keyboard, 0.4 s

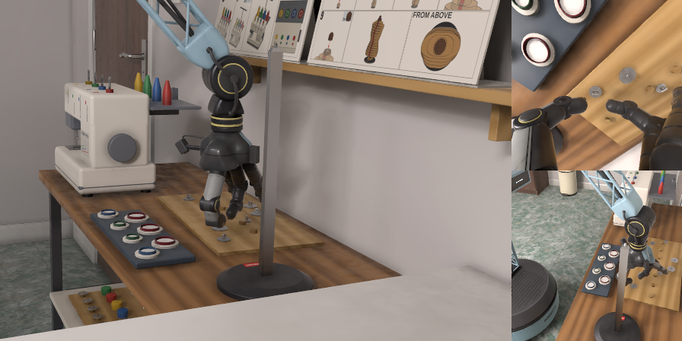R -43 370 1275, 2 100 5, 38 -5 92, 29, tips 0 -27 158, 30 124 157, 0 25 160, -30 125 157. Camera 418, 1 21 98, 100 -4 0

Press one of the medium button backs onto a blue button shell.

> a1 f15 w1 x13 thumb 0 5 0 middle 0 -4 0
